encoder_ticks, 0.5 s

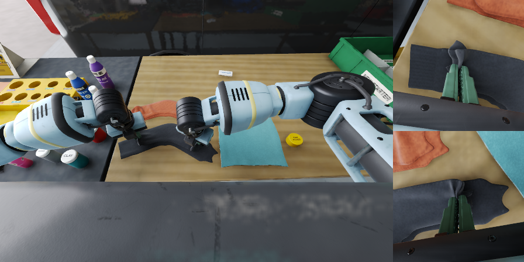R joints 103 11 -100 104 -112 87 124, 422 -5 37, 18 -10 -98, -47 -88 0, 4. L joints 81 51 -73 120 -121 92 88, 443 236 39, 16 7 -98, 39 -92 0, 4. Torso joints 441. Base. Head 0 58. Camera 164 0 518, 53 0 -85, 0 -100 0
3224,2175,907,3233,772,3043,3455,4,2967,2623,1221,3409,670,3097,3052,4,441,0,0,2048,2049,2706

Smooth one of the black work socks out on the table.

3204,2172,891,3241,749,3035,3475,5,2942,2628,1209,3419,643,3081,3063,7,441,0,0,2048,2050,2706
